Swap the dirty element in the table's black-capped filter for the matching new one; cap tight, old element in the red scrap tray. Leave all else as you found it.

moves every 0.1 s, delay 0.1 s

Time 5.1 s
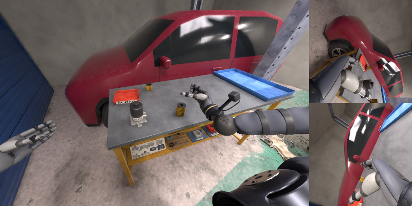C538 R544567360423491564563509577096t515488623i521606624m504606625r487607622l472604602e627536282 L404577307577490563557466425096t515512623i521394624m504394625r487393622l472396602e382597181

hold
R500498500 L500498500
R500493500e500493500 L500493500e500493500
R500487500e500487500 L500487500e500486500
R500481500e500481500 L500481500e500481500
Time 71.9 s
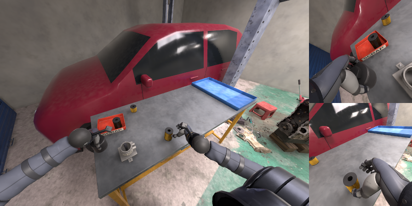C538 R535640352442573537554500584066t515507624i521589626m504589625r488589622l473587610e615610266 L421638332500600500546500411069t515494625i521411625m505409625r488416622l472415609e382593245

R485519509500499499500t500504500i500497500m500496500r500496500l500498500
R488514506t500504500i500496500m500495500r500495500l500496500
R493509504t499496500i500496499m500495500r500495500l500496500
R497505501t500498500i500496500r500495500l500496500
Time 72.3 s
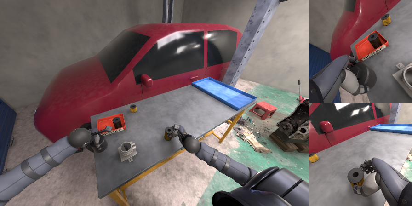C538 R528648355442573536553500585053t515515624i521584626m504584625r488585622l473587610e607617268 L421638332500600500546500411069t515494625i521411625m505409625r488416622l472415609e382593245

Ri500499500m500495500r500495500l500496500 Lt503447485
R500499500i500502500m500495500r500495500l500496500
Rm500495500r500495500l500496500
Ri500499500m500501500r500495500l500495500
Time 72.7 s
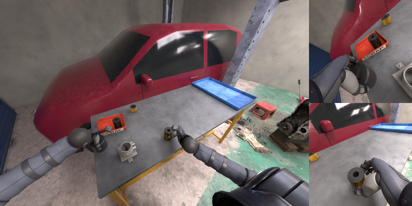C538 R527649356442573536553500585052t515513624i521582625m504578625r488579622l473581609e606618268 L421638332500600500546500411069t515494625i521411625m505409625r488416622l472415609e382593245

Rt501511499i500493500m500499500
Rt501523496i500488499m500496499
Rt502529494i500485498m500492498
R500499500t502526494
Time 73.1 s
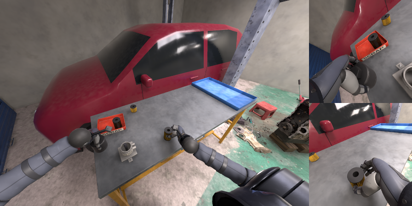C538 R527649356442573536553500585047t515516624i521580625m504578625r488575622l473577609e606618268 L421638332500600500546500411069t515494625i521411625m505409625r488416622l472415609e382593245

R500492500t502527494i499482497m500489498r500497500l500497500 Lt504447485
R500483500i499481497e505494507
R500473500e506491511
R500467499t503527493e506491513
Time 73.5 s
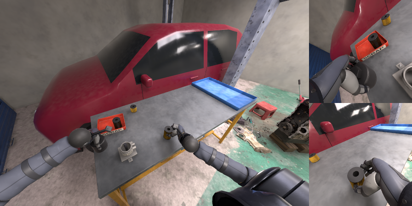C538 R527645356442573536553500585045t515518624i522580625m503576625r488573622l473574609e607617270 L421638332500600500546500411069t515494625i521410625m505410625r488416622l472415609e382593245

R498461499e504491516
R494458498500498500500e501491519
R482463494500494500500e494496521
R468473489500491500500e486504522
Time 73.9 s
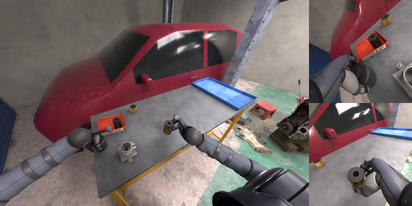C538 R526629356442573536552500585045t515518624i522580625m503576625r488572622l473574609e609613276 L421638332500600500546500411069t516494625i521410625m505410625r488416622l472415609e382593245

R457485486500488500500e478510521
R452494484500486500500
R450498483500485500500
R450499482500485500500
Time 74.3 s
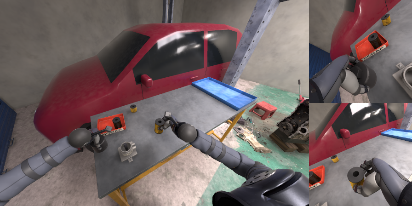C538 R509622349437573525537500593045t515518624i522580625m503576625r488572622l473574609e600617285 L421638332499600500546500411069t516494625i521410625m505410625r488416622l472415609e382593245

R449499482500485500500e468511517
R449499483500485500500e467508518
R450500483500485500500e465507515
R450500483500486500500e464507513
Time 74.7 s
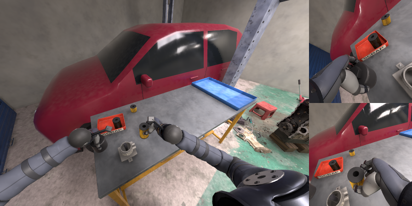C538 R487621341433574511516500599045t515518624i522580625m503576625r488572622l473574609e585622292 L421638332499600500546500411069t516494625i521410625m505410625r488416622l472415609e382593245

R453502484500489500500e465506511
R459503485499491500500
R469503488500494500500
R479503492500497500500
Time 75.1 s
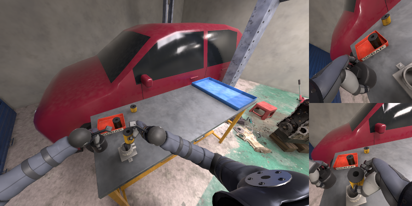C538 R467622334433574499498500600045t515518624i522580625m503576625r488572622l473574609e570625297 L421638332499600500546500411069t516494625i521410625m505410625r488416622l472415609e382593245

R490502496
hold
hold
hold
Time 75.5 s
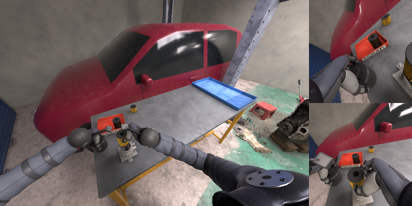C538 R461623331433574497495500600045t515518624i522580625m503576625r488572622l473574609e565626297 L421638332500600500546500411069t516494625i521410625m505410625r488416622l472415609e382593245

hold
R501503499501500499500
R501507498501500497500
R501511499
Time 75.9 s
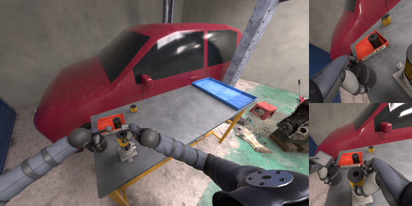C538 R461624331434575497495499600045t515518624i522580625m503576625r488572622l473574609e565626297 L421638332500600500546500411069t516494625i521410625m505410625r488416622l472415609e382593245

R500512500
R500516500
R501521499
R500528499
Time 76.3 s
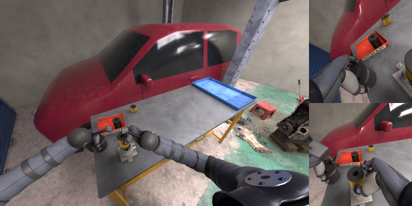C538 R461630332434576498495499600044t518518624i522580625m503576625r488572622l473574609e567628294 L421638332499600500546500411069t516494625i521410625m505410625r488416622l472415609e382593246

R499531500e507503492
R499530500
R500528500t498527493i498481497m502491498
R500525499
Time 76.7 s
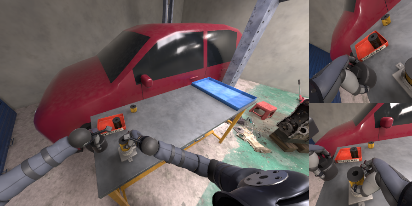C538 R461639332435576498495499600044t518518624i522580626m503575625r488572622l473574609e569629292 L421638332499600500546500411069t516494625i521410625m505410625r488416622l472415609e382593246

R499521500 Lt504447484m500520497r500507499
R498514500
hold
hold
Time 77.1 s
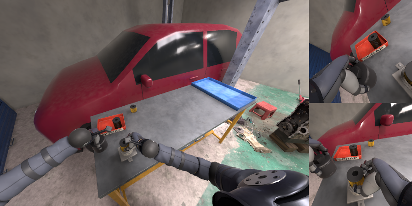C538 R461644332434575498495498600044t518518624i521579625m505576625r488572622l473574609e570630290 L420638332499600500546500411069t517494625i521410625m504410625r487417622l472415609e381593246

R498506500499500498500t498521496i499486498m500493499
R499502500t499507499i500495500m500498500
R504496500t500499500i500501500m500501500r500501500l500501500
R510489501t500498500i500502500m500502500r500503500l500503500 L500498500
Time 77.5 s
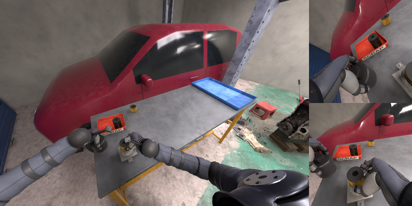C538 R462643331435576498495499600046t517517624i521580626m505576625r488572622l473574609e570629289 L421638332500600500546500411069t517494625i521410625m504410625r487417622l472415609e382593246

R518480503t501497500i500503500m500504500r500504500l500504500 L503490500t502447485
R524476506500501501500t501495500i500505500m500505500r500505500l500505500e520489509 L506479499
R527477512500503501500t499487500i500511500m500512500r500516500l500512500e521488509 L510467499
R528480521500505501500t498481500i500518500m499519500r500522500l500518497e520488507 L514460500
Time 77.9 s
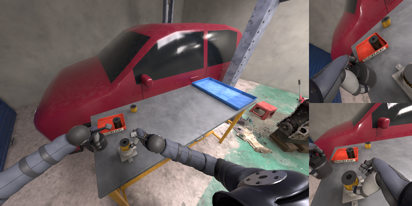C538 R470635333435576498497499600053t518513624i521584626m505580625r488577622l472579610e576627292 L422632331500600500546500411069t517494625i521410625m504410625r487417622l472415609e382592247

R528484529500507502500t498476499i500517499m499524500r500527500l500521494e519488506 L524461500499500500500
R528488534500509503500l500513495e518489505 L535467500t501447485r502507499
R529490536501510503500i500506498r500510499l500510495 L546479500
R529490536501509502500 L552491500e527500533
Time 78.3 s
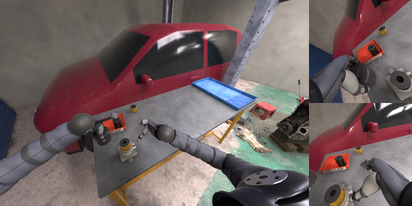C538 R482628347433574506508499600096t515489623i521603625m504605626r488605622l472601604e584621294 L434617332500600500546500411069t517494625i521410625m504410625r487417622l472415609e385587256

R529490536500509502500 L552498499
R527490536500509503500 L547501499
R524491531500509502500 L533511499
R520492525500507501500 L518521499
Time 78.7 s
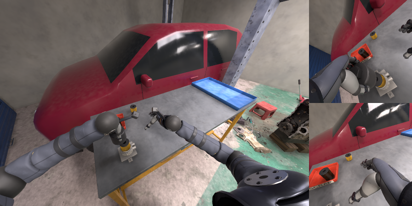C538 R494624363432571515521500598096t515488623i522606624m504606625r488607622l472604602e589617296 L455616331499600499546500411069t516494625i521410625m504410625r487416622l472415609e398588269

R514494518501505501500 L507528499t500447485
R509496512501504501500e504495503 L501530499
R505498507e503497502 L499529499
L499526500
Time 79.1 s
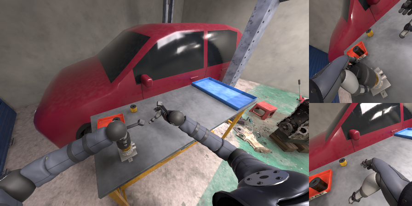C538 R500622370432570521529500596096t515488623i521606624m504606625r488607622l472604602e592615297 L459629331499600499546499411069t515494625i521410625m504410625r487416621l472415609e402594269

L500520500e499506495
L500514500e499503497
L500510500
L500509499
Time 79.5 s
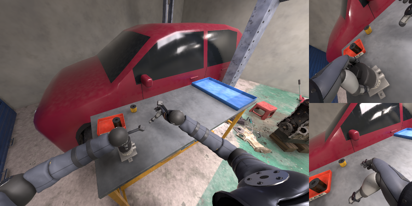C538 R500622370432570521529500596096t515488623i521606624m504606625r488607622l472604602e592615297 L458637331499600499546500411069t515494625i521410625m504410625r487416621l472415609e401597267

L500505499
hold
L498503499
hold
R499500500
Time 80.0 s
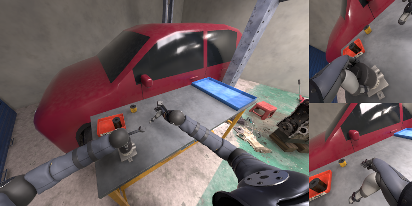C538 R500622370432570521529500596096t515488623i521606624m504606625r488607622l472604602e591615297 L459638331499600500546500411069t515494625i521411625m504410625r487416621l472415609e401598266

hold
hold
R498500500
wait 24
Lt502447485i499533495r501507500
hold
hold
hold
L499503499500507500500
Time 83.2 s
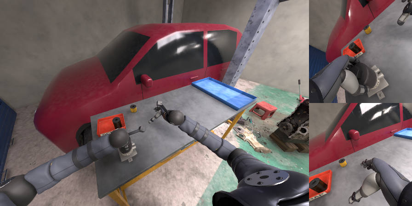C538 R499622370432570521529500596096t515488623i521606624m504606625r488607622l472604602e591615298 L459638331499600500546500411069t515494625i521411625m504410625r487416622l472415609e401598266

L499502499500517500500
L499502499499533500500
L499502498499548500500e467481480
L498502498499553499500
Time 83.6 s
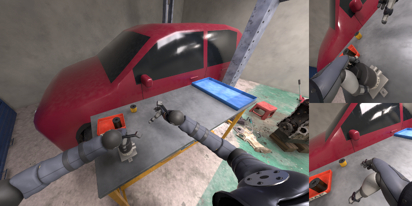C538 R499622370432570521529499596096t515488623i522606624m504606625r488607622l472604602e591615298 L459638331499600500512500401069t515494625i521411625m504410625r487416622l472415609e396596263

L498502497499553499500e473469488
L498502498499548499500
L498502498499543499500
L497502498499540500500
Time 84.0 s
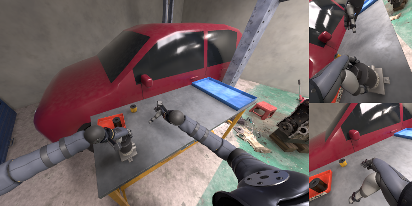C538 R499622370432570521529500596096t515488623i521606624m504606625r488607622l472604602e591615298 L458638331499600500441500419069t515494625i521411625m504410625r487416622l472415609e385584258

L497502499499539500500
L497502499499540500500
L497502499499542500500
L497502500499547500500
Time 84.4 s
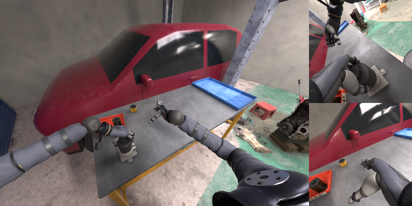C538 R499622370432570521529499596096t515488623i521606624m504606625r488607622l472604602e591615298 L458638330499600501406500465069t515494625i521411625m504410625r487416622l472415609e386581261

L497502500499551500500
L497501500499554501500e538495536
L497501501499556501500
L498501501499556501500e547486535
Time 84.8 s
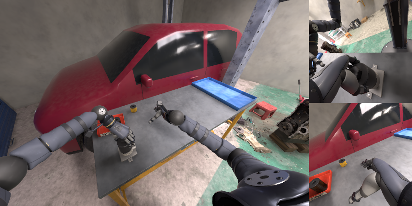C538 R499622370432570521529499596096t515488623i521606624m504606625r488607622l472604602e591615297 L457638330500600500408500540069t514494625i521411625m504410625r487416622l472415609e398582273

L498501501500551501500t502464494i499522499m501513499r500505500
L500501501500537501500t500491500i500505500m500503500r500501500
L500501501499522501500t500501500i500499500m500499500r500499500l500499500
L500501501500510501500t499502500i500497500m500497500r500497500l500497500
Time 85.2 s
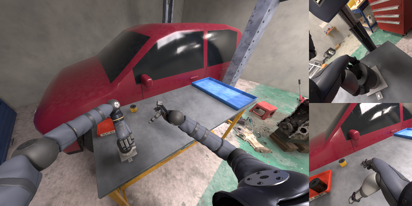C538 R499622370432570521529500596096t515488623i521606624m504606625r488607622l472604602e591615297 L457638331500600500451500587071t515496624i521410625m504409625r487416622l472415609e415578284

Lt499502500i500496500m500496500r500496500l500496500
L500500500500501500500t500505499i500495500m500495500r500494500l500494499
Lt500513499i500490500m500488500r501487500l500489496
Lt501511499i499493500m500490500r501488500l500490496
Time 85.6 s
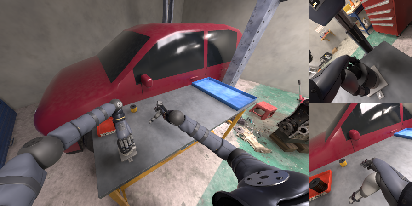C538 R499622370432570521529500596096t515488623i521606624m504606625r488607622l472604602e591615297 L457639331500600500456500590080t514500624i521405625m504404625r487410622l472409609e419577286

Lt501506500m500496500
Lt500499501i500502500m500503500
Ll500499499
hold
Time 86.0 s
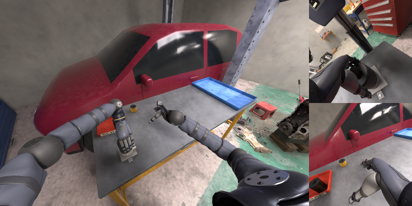C538 R499622370432570521529500596096t515488623i521606624m504606625r488607622l472604602e591615297 L457638331500600500456500590094t515508624i521400625m504398625r488400622l472401605e419577286

hold
Lt500499500
hold
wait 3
L500500500500493500500
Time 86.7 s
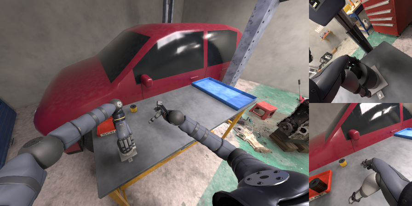C538 R499622370432570521529500596096t515488623i521606624m504606625r488607622l472604602e591615297 L457639331500600500456500590091t515506625i521400625m504400625r488400622l473404606e419577286

L500500500500485500500e488501495
L500501499500470500500
L499500499501456500500e460506479
L499500498501449500500
